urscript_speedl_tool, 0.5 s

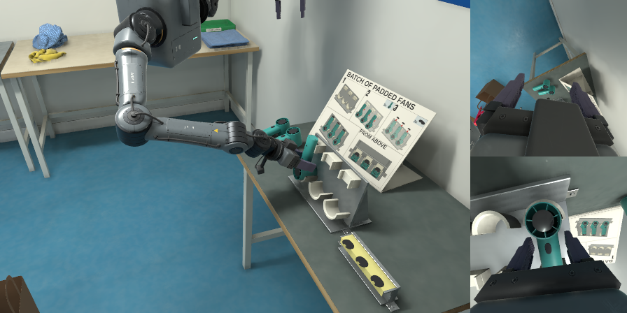R 233 694 1018, 82 50 27, -31 0 95, 62. L 238 382 1676, 7 98 -16, 93 -13 -34, 94. Base. Camera 788, 0 55 83, 100 0 0

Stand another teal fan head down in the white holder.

speedl(in_tool([0.001, 0.001, -0.032, 0.00, 0.00, 0.00]), a=5) # right
rq_move(87) # right
speedl(in_tool([0.000, 0.000, 0.000, 0.00, 0.00, 0.00]), a=5) # left
rq_move(0) # left
set_base([0.000, 0.000, 0.000])
